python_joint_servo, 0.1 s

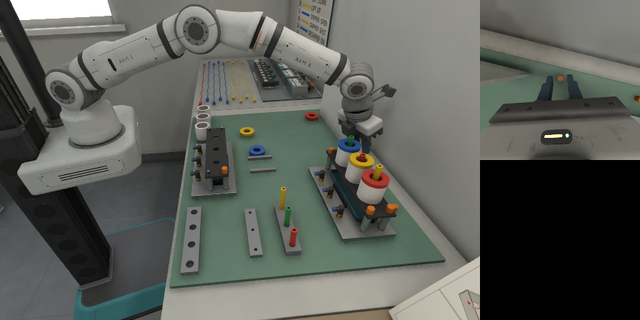R joints 28 64 49 15 50 -40, 782 -342 878, 36 2 -93, 6 -100 0, 27. Torso joints 488. Base. Camera 260 -814 1302, 25 76 -59, 94 -33 -3
arm.servo_j([0.496, 1.118, 0.863, 0.253, 0.864, -0.695])
arm.gripper.move(0.027)
torso.move(0.488)
base.move(0.000, 0.000, 0.000)

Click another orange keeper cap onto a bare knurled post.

arm.servo_j([0.494, 1.149, 0.849, 0.256, 0.848, -0.698])
